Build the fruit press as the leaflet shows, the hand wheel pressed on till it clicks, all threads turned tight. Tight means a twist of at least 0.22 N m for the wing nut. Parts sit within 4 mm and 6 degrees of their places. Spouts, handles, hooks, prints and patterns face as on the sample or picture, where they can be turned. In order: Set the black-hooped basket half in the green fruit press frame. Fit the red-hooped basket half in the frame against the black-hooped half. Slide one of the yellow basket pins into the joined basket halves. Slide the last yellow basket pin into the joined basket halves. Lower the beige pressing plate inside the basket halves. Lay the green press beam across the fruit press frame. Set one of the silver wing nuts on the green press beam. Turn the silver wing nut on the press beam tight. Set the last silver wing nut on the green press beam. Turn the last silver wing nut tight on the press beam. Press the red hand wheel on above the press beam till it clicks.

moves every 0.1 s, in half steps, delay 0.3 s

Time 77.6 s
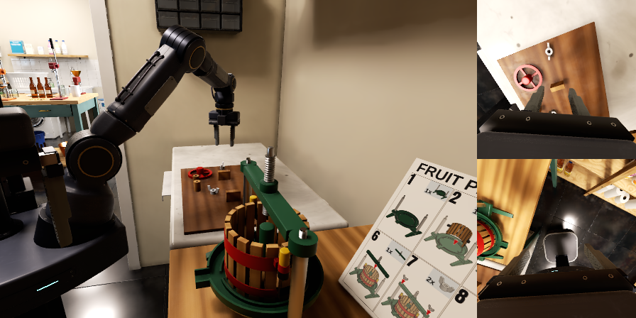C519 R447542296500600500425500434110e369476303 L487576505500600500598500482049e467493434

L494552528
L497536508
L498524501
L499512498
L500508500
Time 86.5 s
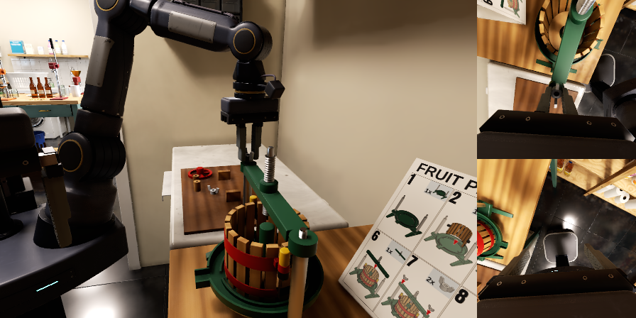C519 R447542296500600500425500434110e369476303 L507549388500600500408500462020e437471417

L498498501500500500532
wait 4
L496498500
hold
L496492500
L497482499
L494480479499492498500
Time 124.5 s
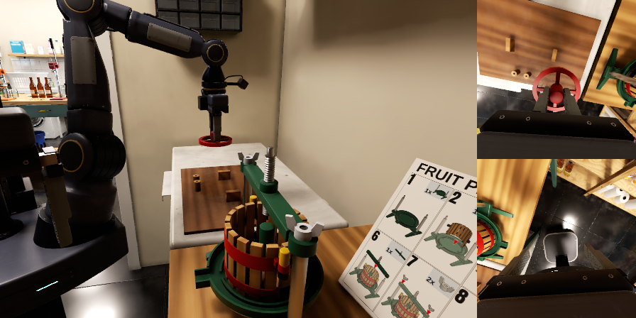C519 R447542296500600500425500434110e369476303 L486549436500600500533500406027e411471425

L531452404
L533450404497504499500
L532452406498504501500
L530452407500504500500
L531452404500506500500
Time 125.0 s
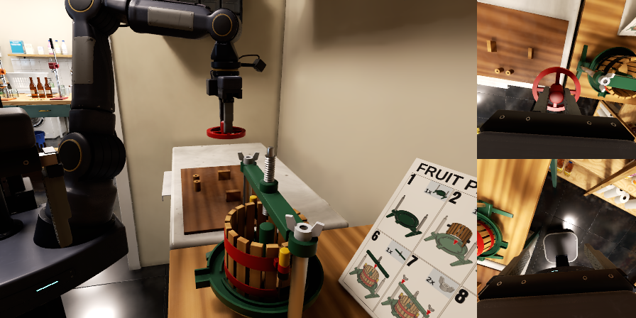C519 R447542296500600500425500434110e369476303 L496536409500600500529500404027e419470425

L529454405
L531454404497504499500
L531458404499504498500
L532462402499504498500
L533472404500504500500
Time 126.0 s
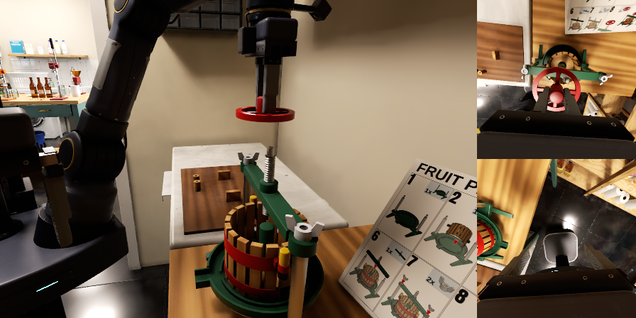C519 R447542296500600500425500434110e369476303 L514519358500600501522501403027e453474405

L497516499
L496510502
L496504502
hold
hold
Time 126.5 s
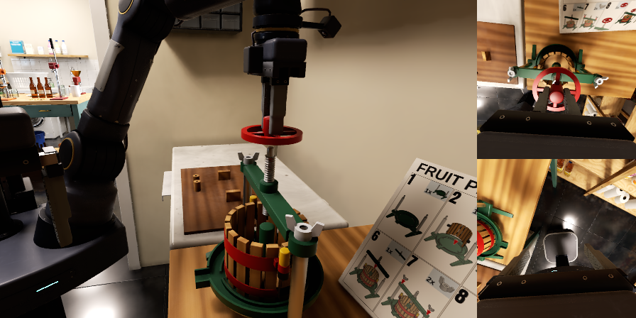C519 R447542296500600500425500434110e369476303 L515525355500600500522500403027e454474403

hold
L496502500
L496506500499500498500
L496508502
L496506502
L497506499
L497508499
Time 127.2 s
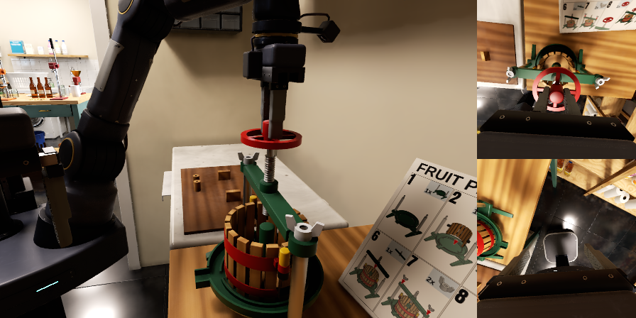C519 R447542296500600500425500434110e369476303 L515527355501600500522500403027e453474404

L496508502
L496508502
L497506499
L497508499
L496508502
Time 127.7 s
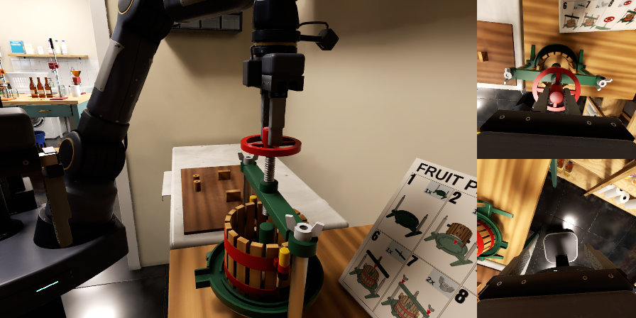C519 R447542296500600500425500434110e369476303 L515530355501600500522499403027e453474404

L496508502
L496506500
L496510500
L497514499
L497518499
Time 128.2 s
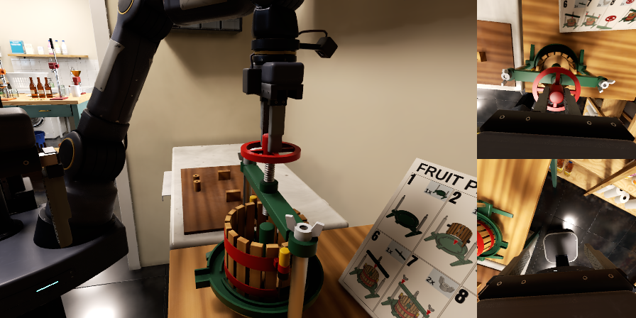C519 R447542296500600500425500434110e369476303 L515532355501600500522499403027e453474405

L497522499
L496526502
L496530502
L496532502
hold
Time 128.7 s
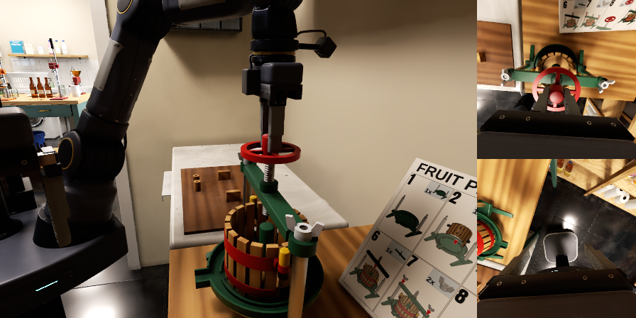C519 R447542296500600500425500434110e369476303 L515532355502600499523499403027e453474404

hold
L496520502
L496508502
L496500502
L496494502
hold
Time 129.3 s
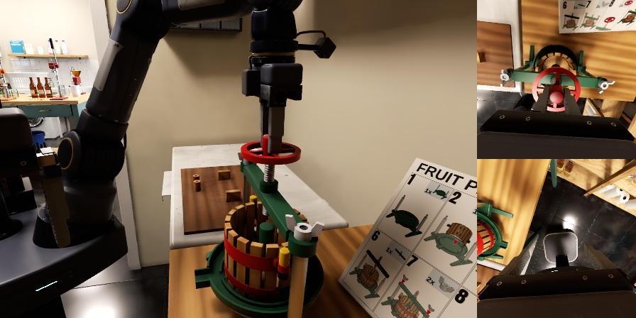C519 R447542296500600500425500434110e369476303 L515532355502600499523499403027e453474405

hold
hold
L496494502500500500525
hold
hold
hold
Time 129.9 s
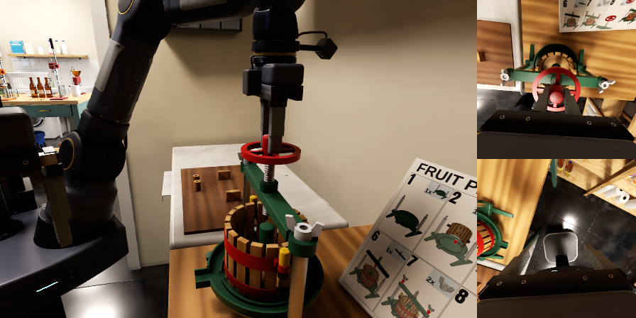C519 R447542296500600500425500434110e369476303 L515532355501600499522499403027e453474405

hold
hold
L496498500
L496486500
L496470500
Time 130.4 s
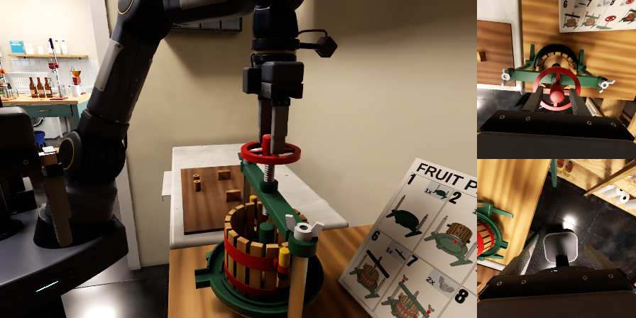C519 R447542296500600500425500434110e369476303 L515532355501600499522499403052e453474405

L490446503
L479430508
L452434519
L422448532502500499540
L405466538502500499540
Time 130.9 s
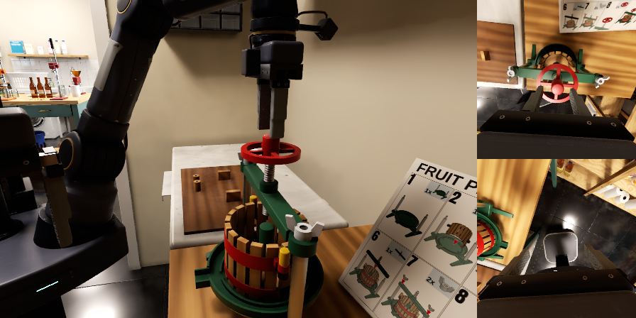C519 R447542296500600500425500434110e369476303 L513522356501600499523499403052e452474405

L403480539501500502540
L418492534501500502540
L436496525500500500535
L457498517
L472498511
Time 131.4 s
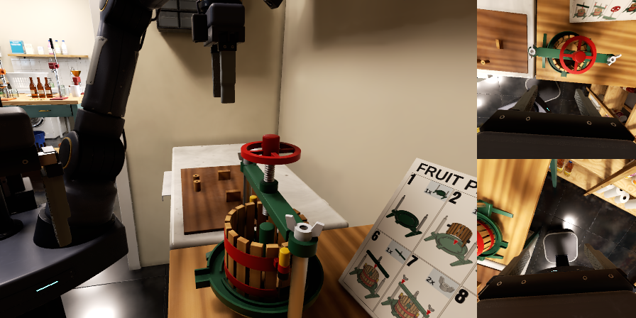C519 R447542296500600500425500434110e369476303 L491513365501600500523500403090e436471419

L485498505
hold
hold
hold
hold
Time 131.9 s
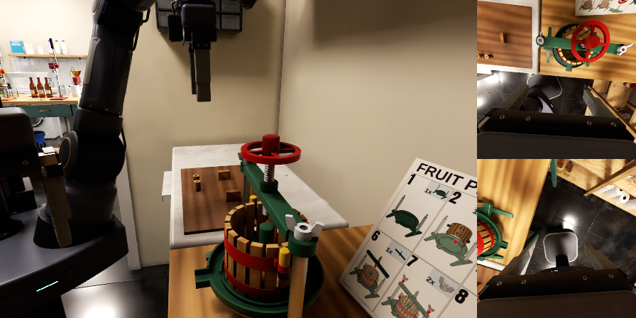C519 R447542296500600500425500434110e369476303 L485513368501600500523500403110e431471423

hold
hold
hold
hold
hold
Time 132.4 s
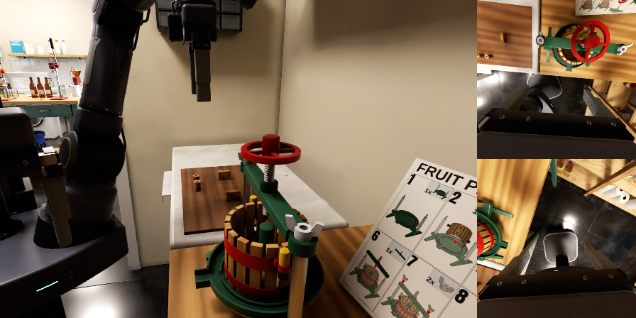C519 R447542296500600500425500434110e369476303 L485513368501600500523500403110e431471423

hold
hold
hold
hold
hold
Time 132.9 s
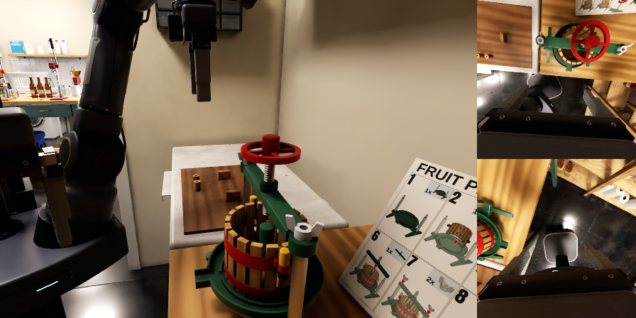C519 R447542296500600500425500434110e369476303 L485513368501600500523500403110e431471423

done
